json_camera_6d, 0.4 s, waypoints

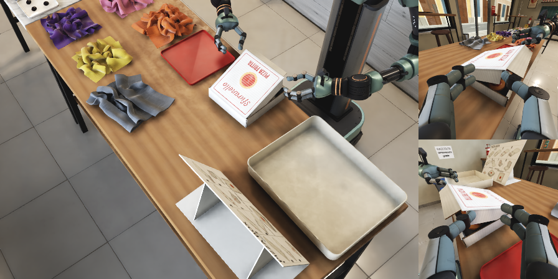R 87 -350 1696, 16 93 -34, -99 15 -7, 44, tips 0 -31 146, 12 30 146, -12 30 147. L 284 -191 1578, -93 -7 35, 27 -79 55, 46, tips 0 32 145, 12 -31 147, -12 -31 146. Base. Camera 2133, -3 -56 -82
{"right": {"position": [0.087, -0.350, 1.696], "rotation": [0.013, -0.347, -0.938, -0.986, 0.150, -0.069], "gripper": 0.044, "thumb": [0.000, -0.031, 0.146], "index": [0.012, 0.030, 0.146], "middle": [-0.012, 0.030, 0.147]}, "left": {"position": [0.284, -0.191, 1.578], "rotation": [-0.241, -0.609, -0.756, 0.268, -0.790, 0.551], "gripper": 0.046, "thumb": [0.000, 0.032, 0.145], "index": [0.012, -0.031, 0.147], "middle": [-0.012, -0.031, 0.146]}, "base": [0.000, 0.000, 0.000]}

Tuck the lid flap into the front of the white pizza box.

{"right": {"position": [0.029, -0.315, 1.664], "rotation": [-0.135, -0.178, -0.975, -0.954, 0.290, 0.079], "gripper": 0.043, "thumb": [0.000, -0.031, 0.146], "index": [0.012, 0.030, 0.147], "middle": [-0.012, 0.029, 0.146]}, "left": {"position": [0.277, -0.207, 1.574], "rotation": [-0.300, -0.563, -0.770, 0.310, -0.821, 0.480], "gripper": 0.056, "thumb": [0.000, 0.036, 0.145], "index": [0.012, -0.035, 0.147], "middle": [-0.012, -0.035, 0.146]}, "base": [0.000, 0.000, 0.000]}
